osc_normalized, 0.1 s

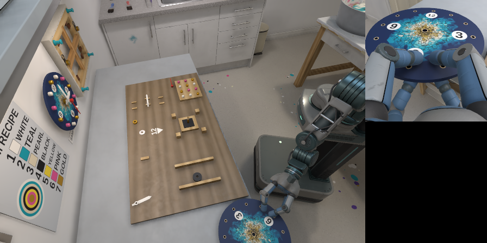R 374 612 23, 47 79 -38, 47 -59 -65, 28, tips 0 -20 155, 20 0 156, 0 27 154, -27 0 155. Base. Camera 599 878 839, 18 -61 -77, -98 -21 -6

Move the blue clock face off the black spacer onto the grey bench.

[0.001, 0.001, -0.015, -0.044, 0.023, 0.003, 0.39, 0.000, 0.000, 0.000, 0.000, 0.000, 0.000, 0.000, 0.020, 0.006, -0.020, 0.000, 0.006, 0.000, 0.000, 0.000]
